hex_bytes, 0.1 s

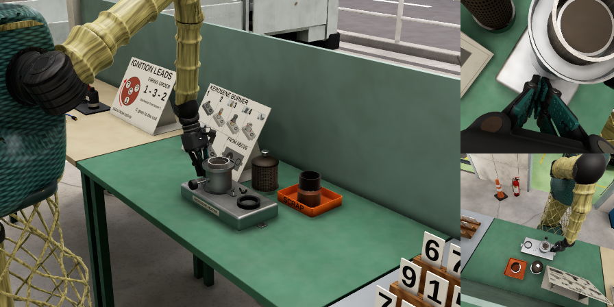R -97 826 1886, 25 95 -18, -61 1 -79, 2. Base. Camera 909, 0 37 93, 100 0 0

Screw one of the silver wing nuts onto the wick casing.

800800800800800800DB3800800800
